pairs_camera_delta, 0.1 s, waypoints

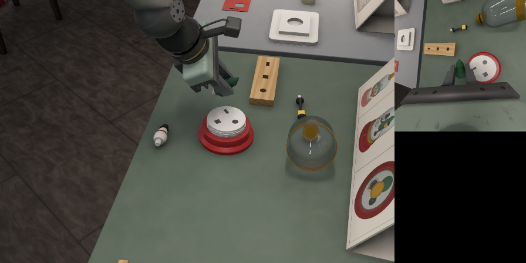R 54 -91 900, 50 41 76, 1 88 -47, 22. Camera 633, -2 -74 -67

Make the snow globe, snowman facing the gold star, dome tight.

position x=-10 y=+13 z=-29 rotation rx=-3.5 ry=+6.3 rz=-26.9 grip=-22
